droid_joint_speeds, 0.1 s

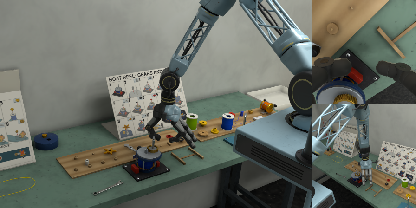R joints 13 53 22 112 134 -24 8, 646 57 80, -1 1 -100, -80 -59 0, 36, tips 0 -31 158, 30 124 157, 0 28 160, -30 124 157. Torso joints 724. Base. Camera -475 1153 926, 68 -62 -40, -65 -75 7

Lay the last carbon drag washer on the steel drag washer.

[0.38, 0.17, 0.05, -0.20, -0.09, -0.08, -0.33, 0.77, 0.000, 0.000, 0.000, 0.000, 0.000, 0.000, 0.000, 0.000, 0.000, 0.000, 0.000, 0.000, 0.001, 0.000, 0.000, 0.00]
